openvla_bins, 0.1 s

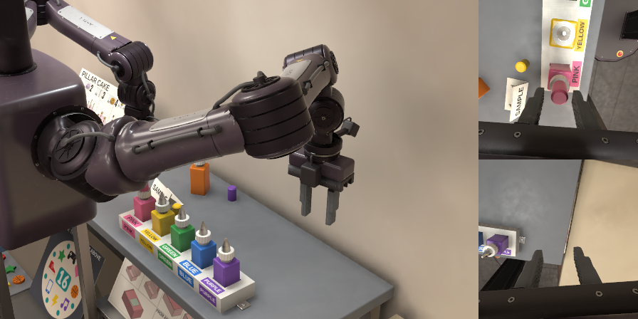R 147 99 1271, 0 89 46, 79 28 -54, 42. L -226 36 1611, 0 89 46, -79 29 -54, 39. Base. Camera 920, 0 -89 -46

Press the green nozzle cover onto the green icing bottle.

128 128 128 128 128 128 98 128 114 135 127 105 114 101 128 128 128
